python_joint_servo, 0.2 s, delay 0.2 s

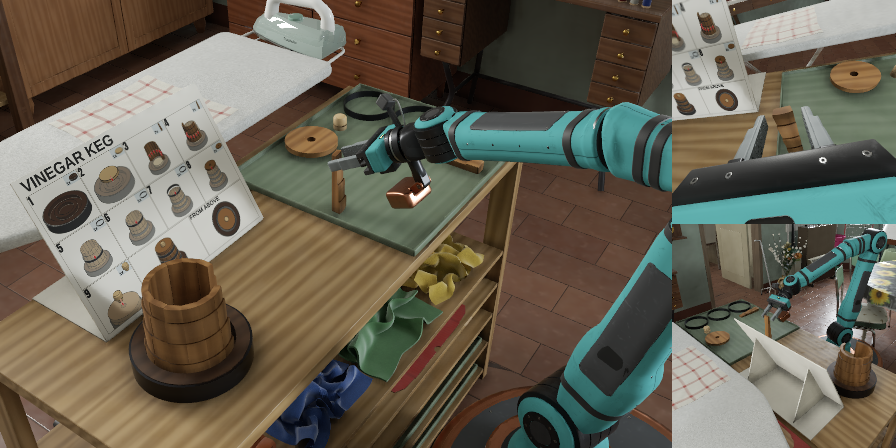R joints 15 -19 133 76 24 93, 616 -55 132, 87 18 -46, 20 -98 0, 48. Camera -172 965 938, 49 -63 -60, -79 -62 0
arm.servo_j([0.259, -0.325, 2.314, 1.319, 0.424, 1.620])
arm.gripper.move(0.048)

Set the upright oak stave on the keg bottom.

arm.servo_j([0.298, -0.289, 2.242, 1.054, 0.606, 1.635])
